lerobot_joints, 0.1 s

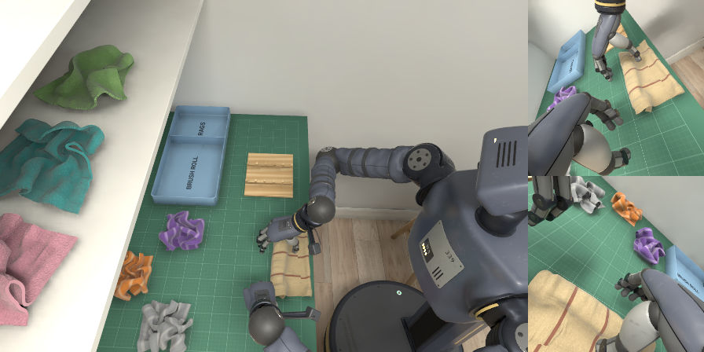R joints 44 41 -50 130 30 -106 69, 468 -165 839, -2 0 -100, 99 -17 -2, 79, tips 15 2 124, 21 98 126, 4 93 125, -12 92 121, -28 96 107. L joints 81 30 -79 89 103 -65 -35, 530 16 878, 0 0 -100, -1 100 0, 34, tips 15 -22 124, 24 -71 126, 6 -71 126, -10 -40 66, -21 -39 60. Torso joints 588. Base. Camera 581 355 1840, -8 -62 -78, -99 12 0
{"right_j1.pos": 44.4, "right_j2.pos": 40.6, "right_j3.pos": -49.9, "right_j4.pos": 130.1, "right_j5.pos": 29.8, "right_j6.pos": -105.5, "right_j7.pos": 68.8, "right_grip.pos": 82, "right_thumb_x.pos": 14.8, "right_thumb_y.pos": 1.9, "right_thumb_z.pos": 124.2, "right_index_x.pos": 20.7, "right_index_y.pos": 98.5, "right_index_z.pos": 125.9, "right_middle_x.pos": 4.1, "right_middle_y.pos": 92.8, "right_middle_z.pos": 125.4, "right_ring_x.pos": -12.3, "right_ring_y.pos": 92.1, "right_ring_z.pos": 121.4, "right_little_x.pos": -28.1, "right_little_y.pos": 96.0, "right_little_z.pos": 106.6, "left_j1.pos": 80.9, "left_j2.pos": 29.6, "left_j3.pos": -79.5, "left_j4.pos": 88.6, "left_j5.pos": 102.6, "left_j6.pos": -64.7, "left_j7.pos": -35.4, "left_grip.pos": 36, "left_thumb_x.pos": 14.9, "left_thumb_y.pos": -22.1, "left_thumb_z.pos": 124.3, "left_index_x.pos": 23.6, "left_index_y.pos": -71.2, "left_index_z.pos": 125.5, "left_middle_x.pos": 6.3, "left_middle_y.pos": -71.3, "left_middle_z.pos": 125.5, "left_ring_x.pos": -9.6, "left_ring_y.pos": -40.2, "left_ring_z.pos": 66.2, "left_little_x.pos": -21.2, "left_little_y.pos": -39.3, "left_little_z.pos": 59.5, "t1.pos": 587.8, "forward.pos": 0.0, "left.pos": 0.0, "turn_left.pos": 0.0}

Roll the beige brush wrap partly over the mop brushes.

{"right_j1.pos": 44.4, "right_j2.pos": 40.3, "right_j3.pos": -50.1, "right_j4.pos": 130.0, "right_j5.pos": 29.4, "right_j6.pos": -105.5, "right_j7.pos": 68.9, "right_grip.pos": 75, "right_thumb_x.pos": 14.8, "right_thumb_y.pos": 7.2, "right_thumb_z.pos": 124.7, "right_index_x.pos": 21.2, "right_index_y.pos": 95.4, "right_index_z.pos": 125.8, "right_middle_x.pos": 4.1, "right_middle_y.pos": 90.6, "right_middle_z.pos": 125.4, "right_ring_x.pos": -12.3, "right_ring_y.pos": 88.8, "right_ring_z.pos": 121.4, "right_little_x.pos": -27.3, "right_little_y.pos": 91.7, "right_little_z.pos": 108.3, "left_j1.pos": 80.9, "left_j2.pos": 29.6, "left_j3.pos": -79.5, "left_j4.pos": 88.6, "left_j5.pos": 102.6, "left_j6.pos": -64.7, "left_j7.pos": -35.4, "left_grip.pos": 36, "left_thumb_x.pos": 15.0, "left_thumb_y.pos": -21.9, "left_thumb_z.pos": 124.3, "left_index_x.pos": 23.6, "left_index_y.pos": -71.4, "left_index_z.pos": 125.5, "left_middle_x.pos": 6.3, "left_middle_y.pos": -71.4, "left_middle_z.pos": 125.5, "left_ring_x.pos": -9.7, "left_ring_y.pos": -40.3, "left_ring_z.pos": 66.4, "left_little_x.pos": -20.6, "left_little_y.pos": -39.4, "left_little_z.pos": 60.0, "t1.pos": 587.8, "forward.pos": 0.0, "left.pos": 0.0, "turn_left.pos": 0.0}
